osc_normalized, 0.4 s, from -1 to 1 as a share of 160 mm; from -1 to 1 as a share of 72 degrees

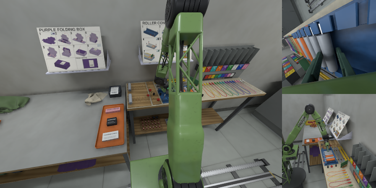R 663 -225 26, 0 -64 -77, 0 77 -64, 42. Base. Camera 23 182 627, 74 -11 -66, -15 -99 0

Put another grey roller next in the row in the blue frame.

[-0.007, 0.280, 0.210, 0.046, -0.004, 0.000, 0.20, 0.000, 0.000, 0.000]
